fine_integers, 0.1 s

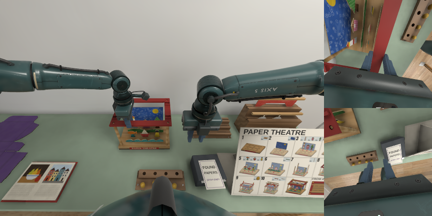R 380 -121 243, 0 0 -100, 0 -100 0, 30. L 490 147 206, 1 0 -100, -100 -1 -1, 29. Base. Head 0 41. Camera 114 0 625, 75 0 -66, 0 -100 0
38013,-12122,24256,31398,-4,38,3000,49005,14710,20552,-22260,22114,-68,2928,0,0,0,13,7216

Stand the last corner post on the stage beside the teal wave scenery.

37978,-12109,24270,31398,-5,37,3000,49001,14712,20352,-22249,22110,-123,0,15,25,2,19,7209
